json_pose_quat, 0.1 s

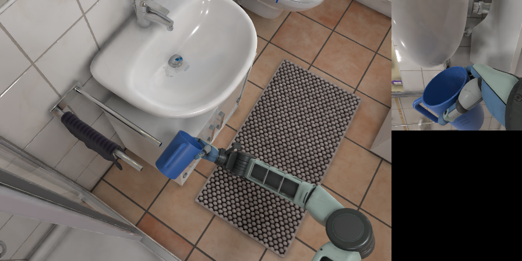R 759 -528 719, 49 66 57, 87 -32 -38, 81, tips 12 -13 102, 18 94 101, 3 93 104, -10 90 102, -23 89 84. Camera 561 -256 1746, 19 -31 -93, -83 -56 2
{"arm": {"position": [0.759, -0.528, 0.719], "rotation": [0.575, -0.453, -0.104, -0.674], "gripper": 0.081, "thumb": [0.012, -0.013, 0.102], "index": [0.018, 0.094, 0.101], "middle": [0.003, 0.093, 0.104], "ring": [-0.010, 0.090, 0.102], "little": [-0.023, 0.089, 0.084]}}

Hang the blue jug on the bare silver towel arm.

{"arm": {"position": [0.783, -0.525, 0.720], "rotation": [0.572, -0.452, -0.111, -0.676], "gripper": 0.078, "thumb": [0.010, 0.019, 0.104], "index": [0.018, 0.069, 0.106], "middle": [0.003, 0.073, 0.106], "ring": [-0.010, 0.078, 0.105]}}
